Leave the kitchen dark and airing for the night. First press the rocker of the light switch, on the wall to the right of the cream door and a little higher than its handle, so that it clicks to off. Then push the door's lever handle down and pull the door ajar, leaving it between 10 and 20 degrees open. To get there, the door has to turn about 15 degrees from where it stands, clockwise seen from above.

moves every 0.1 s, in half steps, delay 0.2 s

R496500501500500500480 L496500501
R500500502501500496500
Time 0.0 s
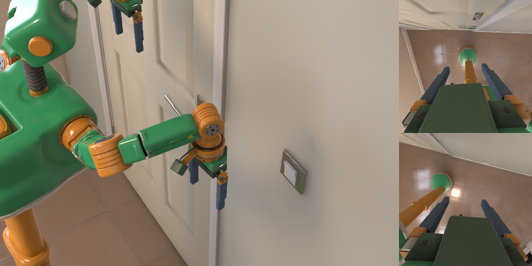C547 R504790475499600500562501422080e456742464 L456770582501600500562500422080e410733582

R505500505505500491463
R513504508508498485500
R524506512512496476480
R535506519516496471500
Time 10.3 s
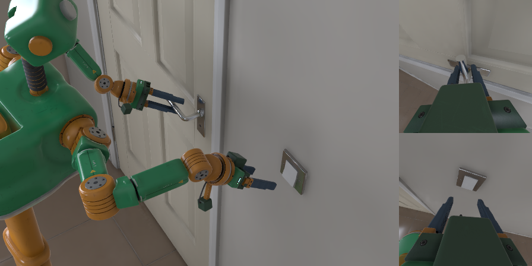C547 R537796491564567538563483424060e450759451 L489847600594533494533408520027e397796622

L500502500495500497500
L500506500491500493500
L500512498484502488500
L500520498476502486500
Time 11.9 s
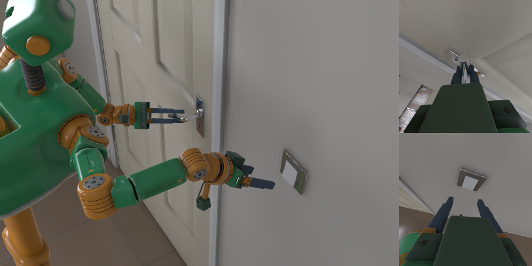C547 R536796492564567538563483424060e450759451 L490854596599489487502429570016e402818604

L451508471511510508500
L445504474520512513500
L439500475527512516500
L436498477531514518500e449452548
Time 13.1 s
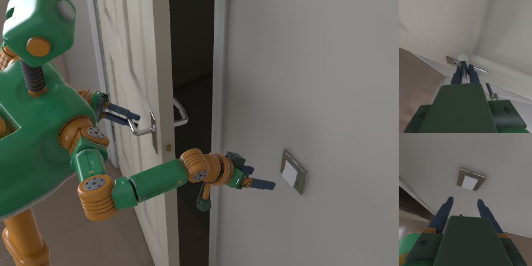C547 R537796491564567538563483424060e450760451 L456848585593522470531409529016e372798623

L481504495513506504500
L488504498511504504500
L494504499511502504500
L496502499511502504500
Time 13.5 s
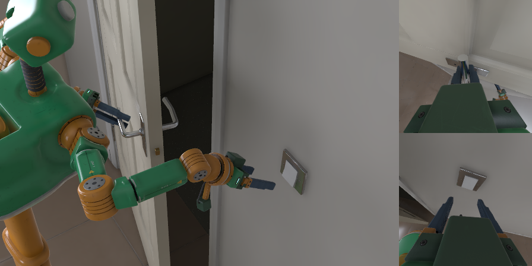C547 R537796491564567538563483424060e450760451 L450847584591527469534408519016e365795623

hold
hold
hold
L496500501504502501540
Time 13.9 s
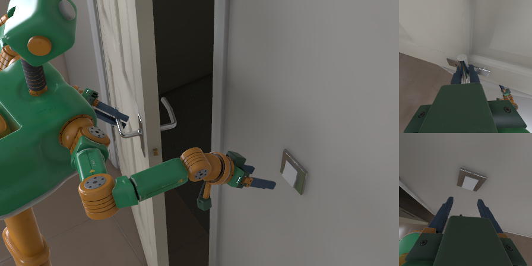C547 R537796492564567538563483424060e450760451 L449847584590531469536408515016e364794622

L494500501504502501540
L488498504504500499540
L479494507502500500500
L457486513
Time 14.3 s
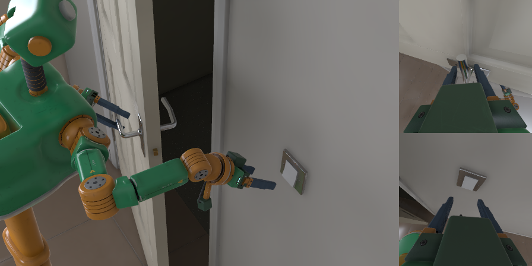C547 R537796491564567538563483424060e450760451 L448847584590532469537408513053e364793622

L441480521
L431476523
L430476521
L444482515
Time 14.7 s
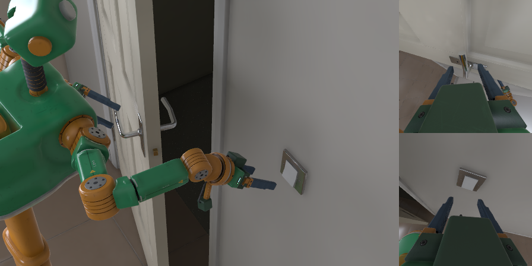C547 R537796492564567538563483424060e450760451 L439844587590532470537408513060e356788620

Re500500500 L461488510e477474481
L481494507
hold
L500500502
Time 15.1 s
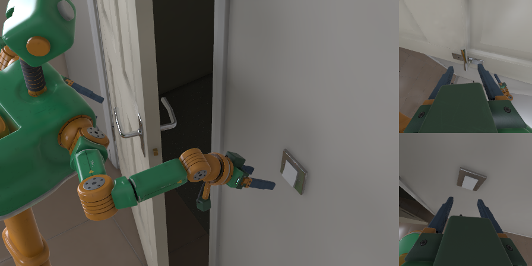C547 R537796491564567538563483424060e450760451 L428840590590532470537408513060e345781613

hold
hold
hold
hold
hold
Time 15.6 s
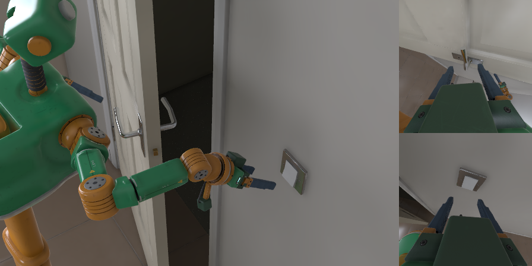C547 R537796491564567538563483424060e450760451 L429840590590532469537408513060e345780613

hold
hold
hold
hold
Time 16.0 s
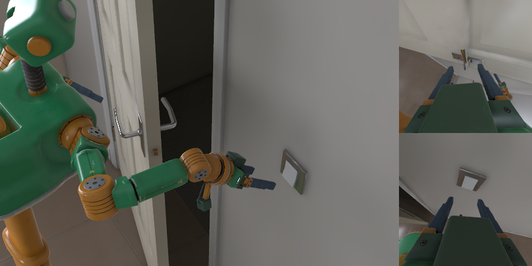C547 R537796491564567538563483424060e450760451 L428840590590532469537408513060e345780613

hold
hold
hold
hold
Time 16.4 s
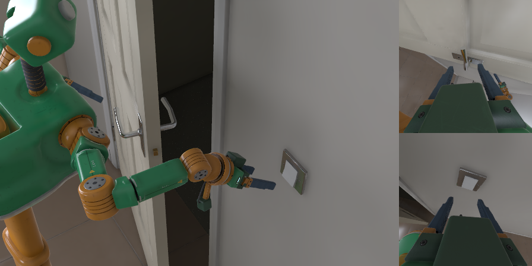C547 R537796491564567538563483424060e450760451 L428840590590532469537408513060e345780613

done
